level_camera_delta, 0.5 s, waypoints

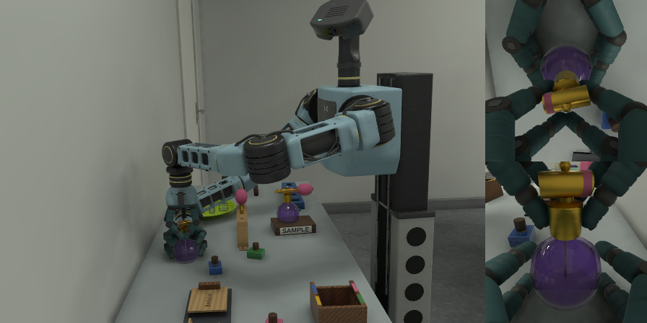R -178 499 1226, 12 21 -97, -99 0 -13, 54, tips 19 -35 131, 19 35 131, -19 38 131, -19 -40 131. L -176 443 1203, 0 100 1, 100 0 8, 19, tips 19 18 131, 19 -17 131, -19 -6 130, -19 5 130. Base. Camera 531, -1 21 98, 100 4 0

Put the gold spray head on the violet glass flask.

R500500500500500500485t500519496i500469491m500469493r500532493 L489501503500569501485t500488496i500521491m500516492r500485491 B500500500
